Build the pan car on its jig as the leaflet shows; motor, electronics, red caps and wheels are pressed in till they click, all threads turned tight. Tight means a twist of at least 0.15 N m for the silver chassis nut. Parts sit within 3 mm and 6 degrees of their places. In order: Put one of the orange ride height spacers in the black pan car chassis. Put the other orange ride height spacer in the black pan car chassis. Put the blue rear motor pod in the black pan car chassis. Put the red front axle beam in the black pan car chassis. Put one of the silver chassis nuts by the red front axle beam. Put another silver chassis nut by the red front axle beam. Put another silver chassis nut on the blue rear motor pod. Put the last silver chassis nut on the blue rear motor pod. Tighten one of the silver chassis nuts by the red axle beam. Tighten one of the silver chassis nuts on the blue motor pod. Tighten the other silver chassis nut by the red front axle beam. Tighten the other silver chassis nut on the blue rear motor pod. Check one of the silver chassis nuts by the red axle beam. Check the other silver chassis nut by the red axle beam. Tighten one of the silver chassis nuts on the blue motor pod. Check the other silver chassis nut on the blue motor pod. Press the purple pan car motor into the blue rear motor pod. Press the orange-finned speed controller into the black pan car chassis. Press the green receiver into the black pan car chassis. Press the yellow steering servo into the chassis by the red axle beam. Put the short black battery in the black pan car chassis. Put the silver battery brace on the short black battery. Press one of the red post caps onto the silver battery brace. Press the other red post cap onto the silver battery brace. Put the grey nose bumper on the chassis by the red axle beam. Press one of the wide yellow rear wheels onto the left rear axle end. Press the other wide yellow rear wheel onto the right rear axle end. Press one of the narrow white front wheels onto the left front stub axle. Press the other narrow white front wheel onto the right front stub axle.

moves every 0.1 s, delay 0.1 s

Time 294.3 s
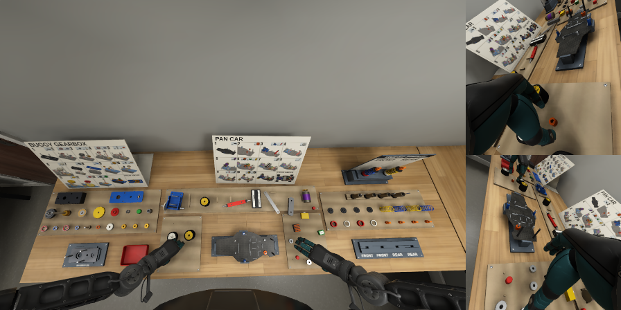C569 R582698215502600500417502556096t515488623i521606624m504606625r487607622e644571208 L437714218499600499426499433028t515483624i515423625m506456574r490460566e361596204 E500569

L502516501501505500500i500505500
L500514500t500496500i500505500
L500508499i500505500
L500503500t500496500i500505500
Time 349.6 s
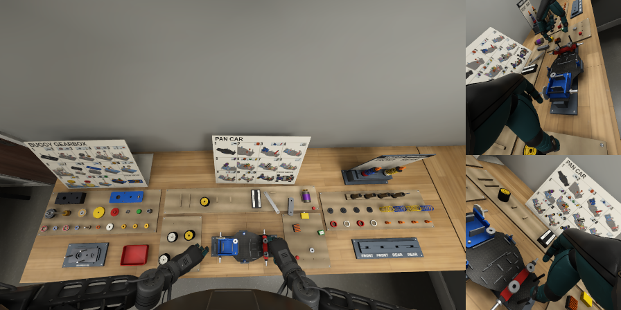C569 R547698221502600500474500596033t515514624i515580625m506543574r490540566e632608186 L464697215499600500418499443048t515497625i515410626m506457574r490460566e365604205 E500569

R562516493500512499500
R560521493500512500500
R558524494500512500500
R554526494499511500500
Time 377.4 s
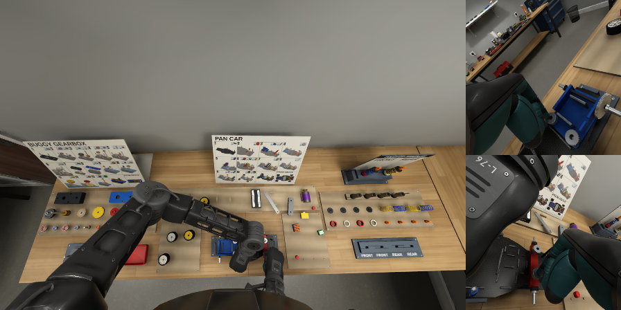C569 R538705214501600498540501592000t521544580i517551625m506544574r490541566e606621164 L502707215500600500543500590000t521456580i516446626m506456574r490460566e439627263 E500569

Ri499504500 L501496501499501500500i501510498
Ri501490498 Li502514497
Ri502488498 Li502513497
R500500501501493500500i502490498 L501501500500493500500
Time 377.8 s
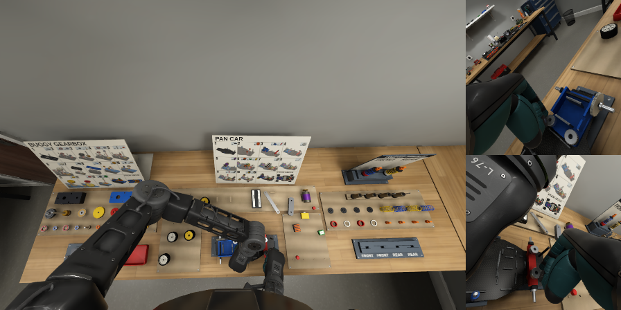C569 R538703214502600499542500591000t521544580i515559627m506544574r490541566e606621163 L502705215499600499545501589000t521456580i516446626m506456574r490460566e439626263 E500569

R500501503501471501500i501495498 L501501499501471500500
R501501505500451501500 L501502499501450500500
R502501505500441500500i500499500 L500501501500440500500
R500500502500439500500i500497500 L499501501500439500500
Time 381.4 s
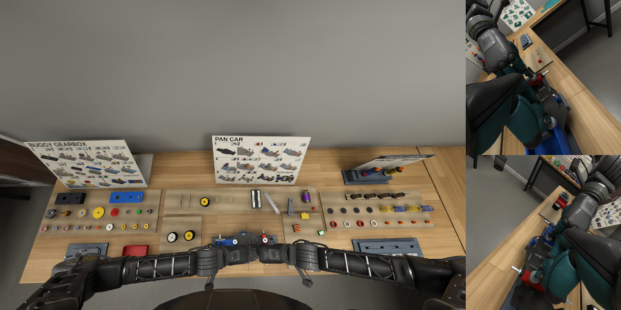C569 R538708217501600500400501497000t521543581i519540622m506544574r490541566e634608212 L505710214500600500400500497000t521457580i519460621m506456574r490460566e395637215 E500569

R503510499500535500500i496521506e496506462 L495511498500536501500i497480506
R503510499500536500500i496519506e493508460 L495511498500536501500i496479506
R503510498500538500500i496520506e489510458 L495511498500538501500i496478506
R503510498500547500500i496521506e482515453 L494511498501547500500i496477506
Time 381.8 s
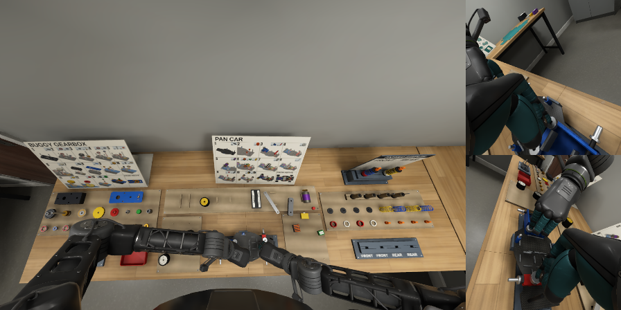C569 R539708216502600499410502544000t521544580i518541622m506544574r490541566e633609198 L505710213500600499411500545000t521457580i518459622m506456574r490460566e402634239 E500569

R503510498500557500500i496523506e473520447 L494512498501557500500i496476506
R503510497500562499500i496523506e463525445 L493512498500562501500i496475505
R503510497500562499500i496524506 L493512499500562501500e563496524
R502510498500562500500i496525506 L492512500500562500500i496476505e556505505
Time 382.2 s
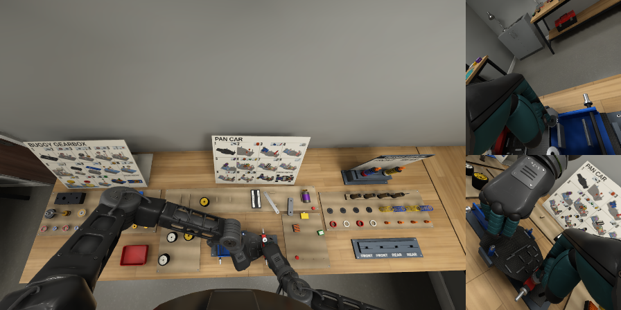C569 R539708216501600499469501595000t521544580i518542622m506544574r490541566e624615178 L505710212500600500471500596000t521456580i518456623m506456574r490460566e422628259 E500569

R502508497500557500500 L493510500500557500500i496475504e545512492
R500500495500535499500i495526505 L494502502500535501500e525508492
R499493495500513498500i496525504 L496495504500513501500
R501494499501503499500i497518502 L498494502500503500500i498484502
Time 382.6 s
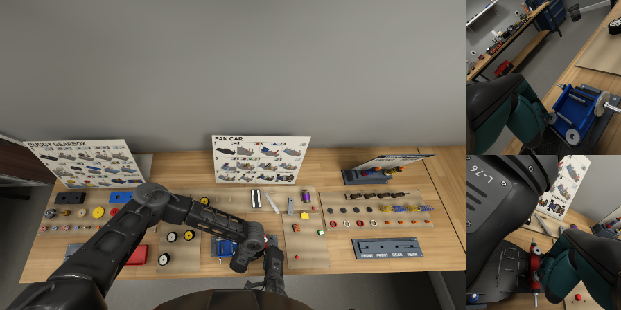C569 R537705215500600499540501591000t521544580i516553626m506544574r490541566e605620162 L503707215500600500542500591000t521456580i516445626m506456574r490460566e439628262 E500569

R501496500i501495499 Li500503499
Ri502489498 Li502511498
Ri502489498 Li502511498
R500501501500494500500i501492498 L500501500500495500500i501509498
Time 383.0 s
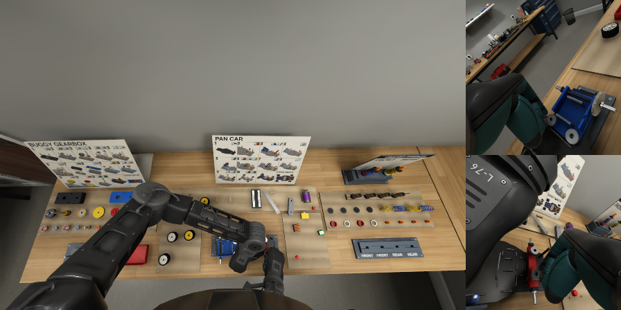C569 R538703215501600499543500590000t521544580i516556627m506544574r490541566e604620161 L502706215500600500545500589000t521456580i516443627m506456574r490460566e439627262 E500569

R501501502500473499500 L500501500500473500500
R502501503500452499500 L499502500500452500500
R501501503500442500500 L499502501500441500500
R501501501500439501500 L500501501500439500500
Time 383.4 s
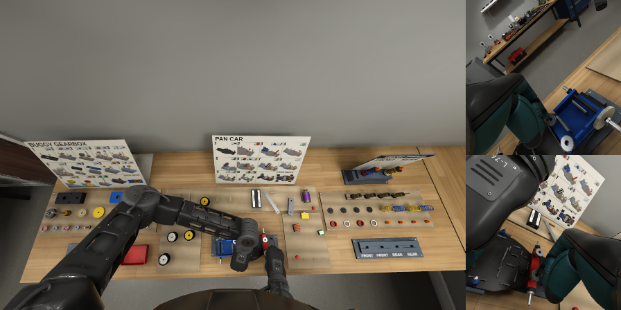C569 R539705215502600499508501600000t521544580i517548625m506544574r490541566e615618168 L503708214499600500510500599000t521456580i517451625m506456574r490460566e429631258 E500569

R500501500500438501500 L499500501500439500500
R500500501500441501500 L499500501500441499500
R499499501500451501500 L499500500500451499500
R499500501500461501500 L499500499500461499500
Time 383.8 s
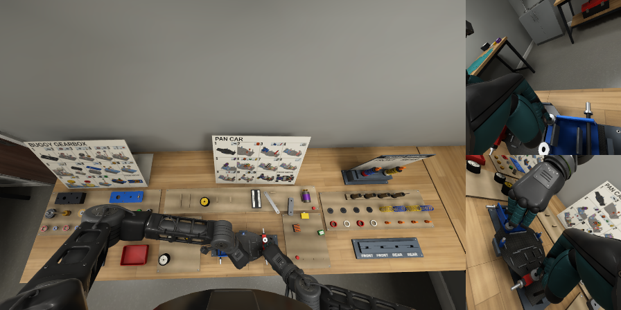C569 R540706215503600500437502577000t521544580i517548625m506544574r490541566e632609188 L503708214498600500438499579000t521456580i517452625m506456574r490460566e405633243 E500569

R499500500499465501500 L500501500500465500500
R499500500499467500500 L499501500500467500500
R500500501500468500500 L499500500501468500500
R500501500500469500500e499499537 L499500499501469500500
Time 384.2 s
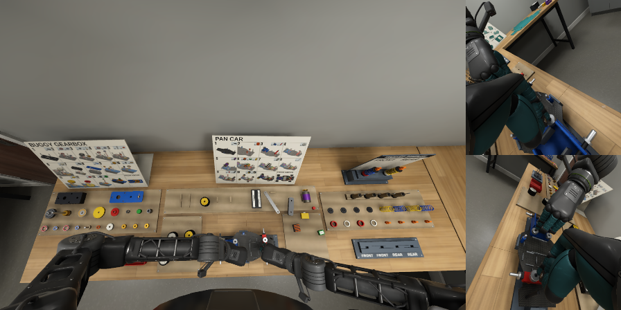C569 R540705216503600500403503526000t521544580i517548625m506544574r490541566e635606204 L503708214499600499403499526000t521456580i517452625m506456574r490460566e395635225 E500569

R500501500499469500500 L500501499501470500500
R499500499499467500500 L500501499501468500500
R498500500500464501500 L500500500501464500500
R498500499499462500500e484504543 L500500499500462500500
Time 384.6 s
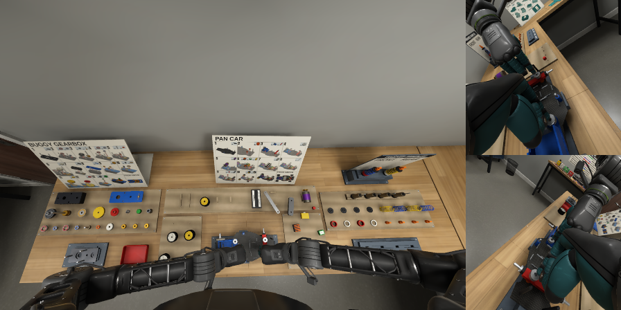C569 R539703218502600500402502482000t521544580i517548625m506544574r490541566e633603222 L502706215499600499402499482000t521456580i517452625m506456574r490460566e392634204 E500569

R499500500499457500500 L500501499500458500500
R498500500500450500500 L500501499501450501500e537491424
R499501500500444500500 L500501498501444501500
R499500499500440500500 L500500498501440501500e560486435
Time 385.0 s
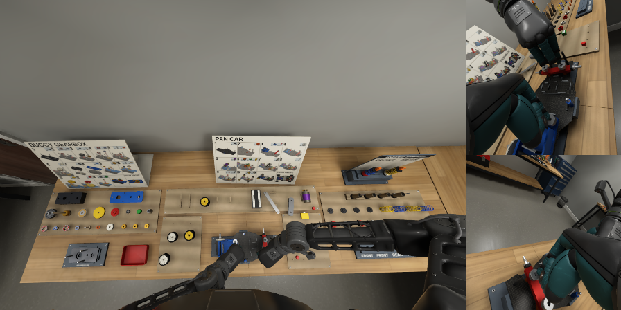C569 R539705217502600501430502428000t521544580i517548625m506544574r490541566e625608240 L503708213499600499431499428000t521456580i517452625m506456574r490460566e402634173 E500569

R499503499500448500500 L500503499501448501500
R499512497500471500500 L501512503501470501500
R499517495 L501517505
R500512498500499499500 Li500499500
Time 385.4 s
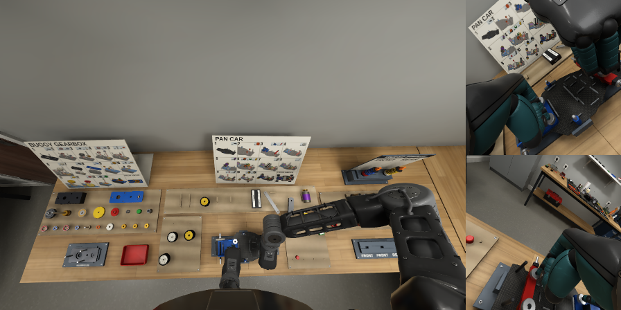C569 R538707217501600501490501400000t521544580i517547624m506544574r490541566e609612256 L503709214500600500492500400000t521456580i517454624m506456574r490460566e422630155 E500569

R500511502501509499500i499504502 L501512497499510500500i499493503
R500511504501532500500 L503512495499532500500i498490504
R499511505501552500500i499506502 L503511495499552501500i498489504e450514544
R501510507501559500500i498511504 L503511495499560501500e445517564
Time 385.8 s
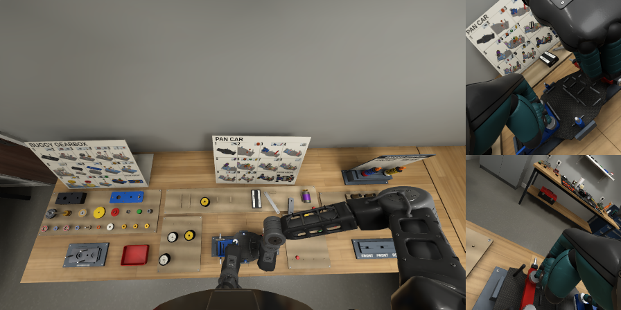C569 R537708215502600499473500404000t521544580i519540621m506544574r490541566e613613252 L503710216500600500475500403000t521456580i519461621m506456574r490460566e417632158 E500569

R502510507501558500500i498513505 L502511495499558501500i498490504e453515576
R504509506501551499500i497515506 L501511496500550501500i498489504e466511576
R505509505500544499500i497516506 L500511496500544501500i498488504
R504510503500540500500i497517505 L498511495500541501500i497485505
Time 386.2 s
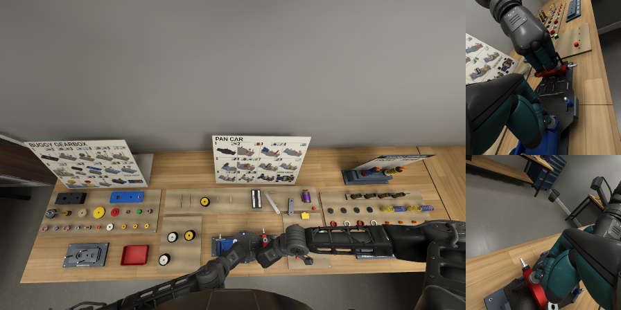C569 R537708216502600500413502451000t521544580i519540621m506544574r490541566e628609232 L505710215500600500414500450000t521457581i519461621m506456574r490460566e398637187 E500569

R504510502501538500500e510501455 L497511495500538501500i497484506
R505510501501536500500i497516505e506502459 L497511496500536501500i497482506
R504510500500535500500i497517505e503503462 L496511496500535501500i497482506
R503510500500534500500i497517505e500505463 L495511497500535501500i496478507
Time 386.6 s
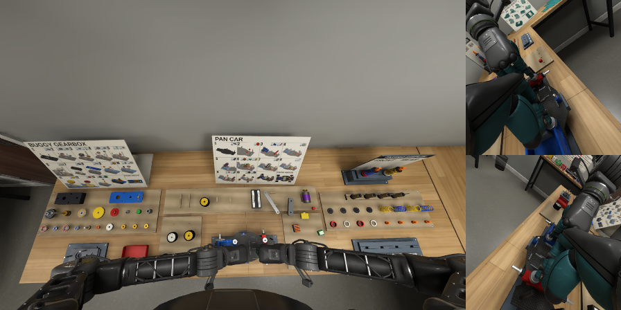C569 R538708217502600500400502502000t521543581i519540622m506544574r490541566e633608214 L505710214500600500400500502000t521457581i519462621m506456574r490460566e395637214 E500569

R503510500500535500500i497518505e496507460 L495511497500535501500i496477507
R502510499500536500500i497519505e493509458 L495511498500536501500i496476507
R502510499500538500500i497520506e489511457 L494511498501538501500i496474507
R502510499500546499500i496521506e482515452 L494511498501547500500i496474507e539490550
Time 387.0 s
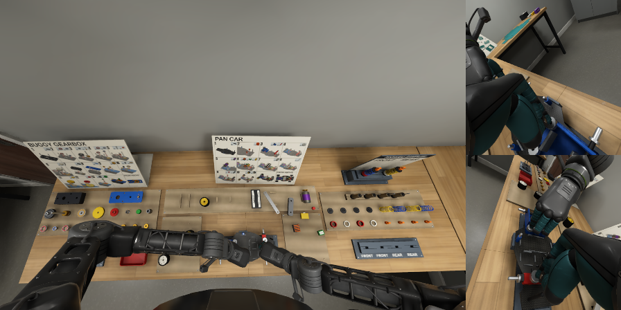C569 R538706218502600499410502543000t521543581i518541622m506544574r490541566e632607199 L504708215500600499410500543000t521456580i519461621m506456574r490460566e400632239 E500569

R502510498500556499500i496522506e473520447 L494512498500556500500i496474506e551490547
R503510497501561499500i496526507e464524445 L494512498500561500500e559492539
R502510497501562500500i495528507e455526446 L493512499500562500500i496474505
R501510497500563500500i495529507e447526448 L492513499500562500500i496474505e561499514
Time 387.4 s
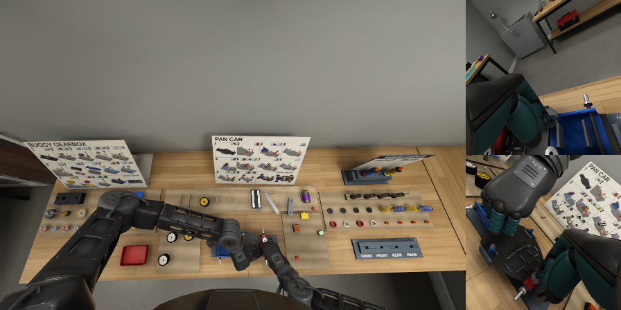C569 R539708216502600498467502594000t521544580i519540622m506544574r490541566e624615179 L505710213500600499469500595000t521456580i518456623m506456574r490460566e420629257 E500569

R501508496500559499500i495529506e446525459 L492511500500558501500i496474504e554504501
R500501495500538499500i495529506e465515477 L494503502500538501500i496475504e532502499
R499493496501515499500i496527505 L496496503
R501493500 L497495502500504500500
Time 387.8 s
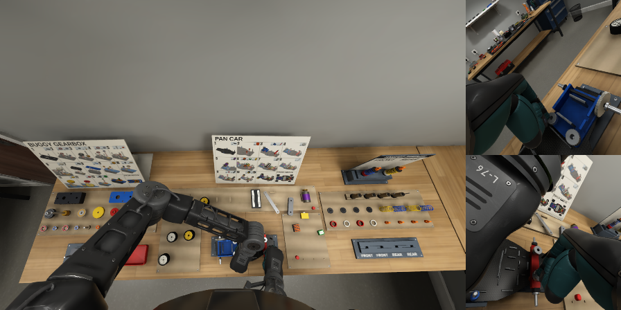C569 R537705215500600498540502592000t521544580i517550625m506544574r490541566e605621164 L503707215500600499542501591000t521456580i516448626m506456574r490460566e440627263 E500569

R501496500i500498500 L500495501i501506499
Ri502487498 Li502515497
Ri502486497 Li502515497
Ri501491498 Li501508498
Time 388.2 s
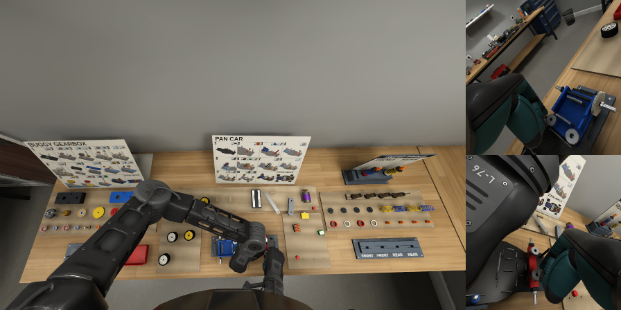C569 R538703215501600499543501590000t521544580i515560628m506544574r490541566e605621163 L502705215500600499545501589000t521456580i516444627m506456574r490460566e440626263 E500569

Ri501494498
L500502500
hold
hold
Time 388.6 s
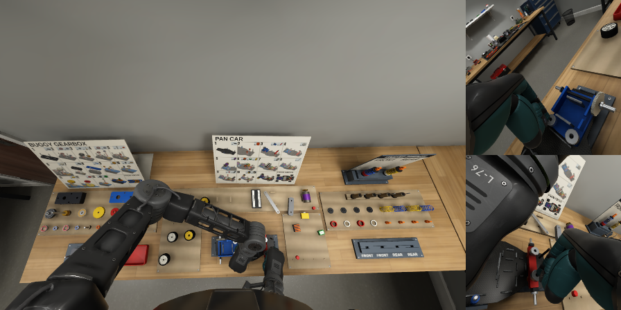C569 R538703215501600499543500590000t521544580i517546624m506544574r490541566e605621163 L502706215499600499545501589000t521456580i517452625m506456574r490460566e440626263 E500569

Ri500502501
hold
hold
R502502501500476500500 L500500500500475500500
R503502502500452500500 L500500501500450500500
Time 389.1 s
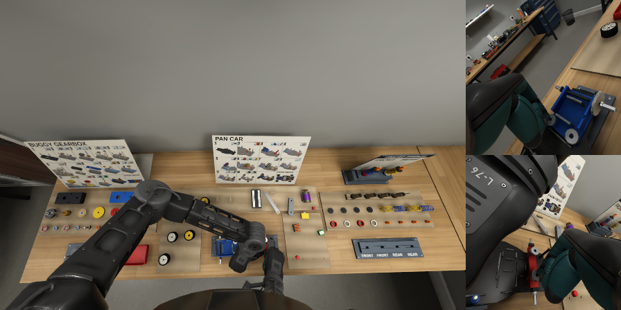C569 R538703215501600499543500590000t521544580i518547624m506544574r490541566e605621163 L502706215500600499545501589000t521456580i517452625m506456574r490460566e440626263 E500569

R503501503500440500500 L499501503500439501500
R500501501500439501500 L499501501500438500500
R499501500500438501500 L499501500500438500500
R499500500500440501500 L499500501500440500500
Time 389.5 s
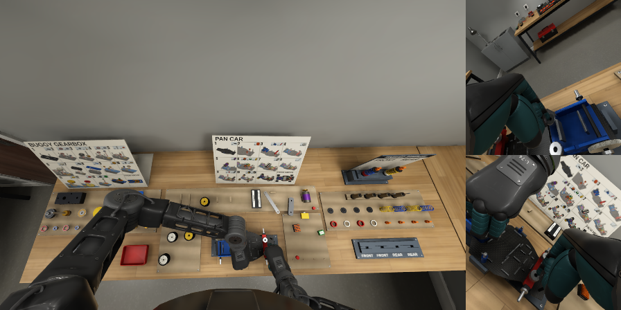C569 R539704216502600499468502595000t521544580i518548624m506544574r490541566e624612180 L502706215499600500469500595000t521456580i517452625m506456574r490460566e417629256 E500569

R500499501500450501500 L499500501500450499500
R500499501500460501500 L499500500501460499500
R499500500500464501500 L500500500501465500500
R499500500499466501500 L500500500500466500500
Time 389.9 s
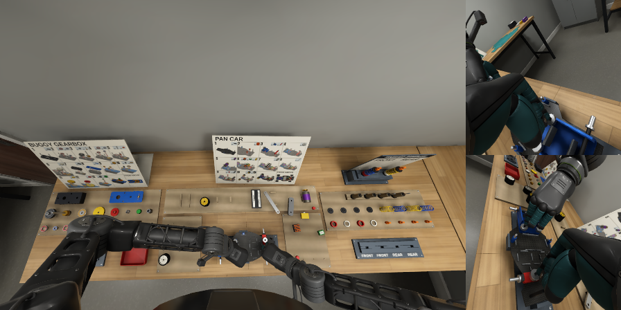C569 R539704217503600500413502550000t521544580i518548624m506544574r490541566e633605197 L502706215499600499413499550000t521456580i517452625m506456574r490460566e398631238 E500569

R500500501499468500500 L499501500500467500500
R500500501500469500500e498499534 L498501499501469500500
R499501500500468500500 L499500499501469500500
R498501498499466501500e493502538 L500500499501467500500
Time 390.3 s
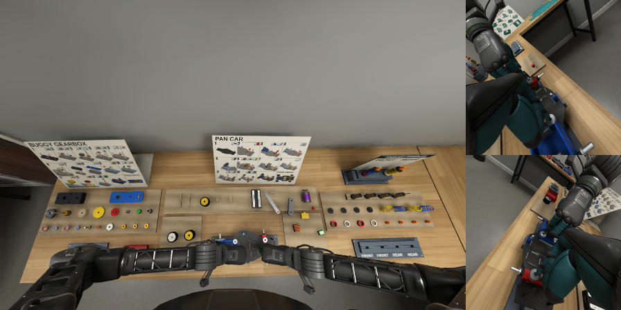C569 R540704218503600500400503506000t521544580i518548624m506544574r490541566e634603213 L502706215499600499400499504000t521456580i517452625m506456574r490460566e392634217 E500569

R498500500500463501500 L500500500501463500500
R499500499500460500500 L500501499501460500500
R499500499500455500500 L500501498501456501500e524496428
R498499500499449500500 L500500499501449501500
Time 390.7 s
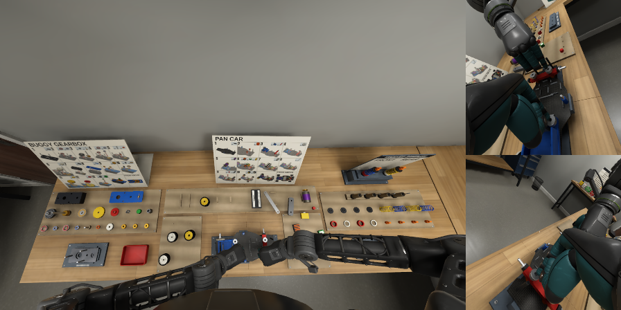C569 R539704218502600501407502463000t521544580i518548624m506544574r490541566e630604229 L502706215499600499408499461000t521456580i517452625m506456574r490460566e394634191 E500569

R499500500499443500500 L500500499501443501500e549490428
R498500499500440500500 L499501498501440501500
R498504498500450500500 L500504500501450501500
R499513496500473500500 L501513502501473500500
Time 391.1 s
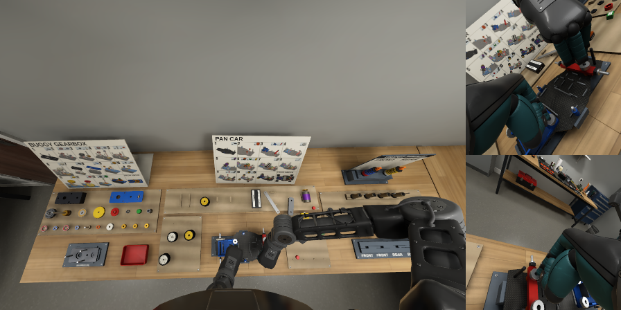C569 R539706217501600500458501409000t521544580i518548624m506544574r490541566e616611250 L503708213499600499460498409000t521456580i517452625m506456574r490460566e413632161 E500569

R500517496 L501516504
Ri499503501 L500513501500499501500
R500512503501512499500i499504502 L501512497499511501500i499495502e490507511
R500512504501535499500 L502512497498535501500i498491503e466511528
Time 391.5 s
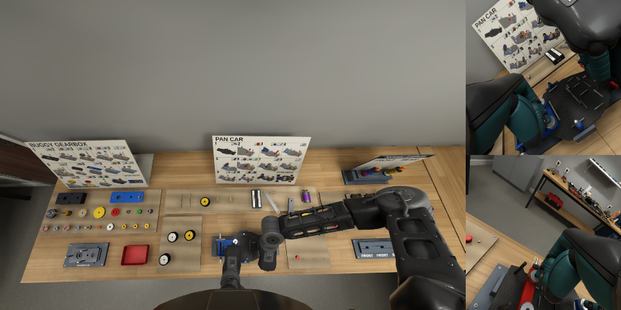C569 R538708215501600499492499400000t521544580i518542622m506544574r490541566e609614254 L503710215500600501494501400000t521456580i518459622m506456574r490460566e422632157 E500569

R499511506501554500500i499507502 L503512497499554501500i498490504e449513548
R501511507501561500500i498511504 L503511496499561501500i498488504e448513565
R503510507501558499500i497514505 L502511495500558501500i498487505e457511575
R505510506501550499500i497515506 L500511494500550501500i498488504
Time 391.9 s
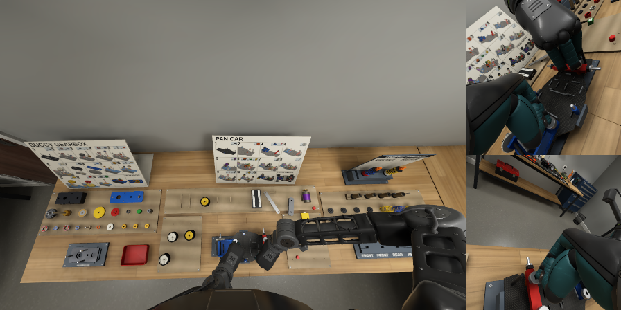C569 R537708215501600499434500425000t521544580i519539620m506544574r490541566e623611240 L504710216500600500435500424000t521457580i519461621m506456574r490460566e404636174 E500569

R505510504500543500500i497515506 L498511494499544501500i497486505
R505510503500540500500i497516506 L498511495499540501500
R505511502500537499500i497517506 L498511496500537501500i497485505
R506511501501535499500i496518506e505503457 L498511496501535501500i497484505
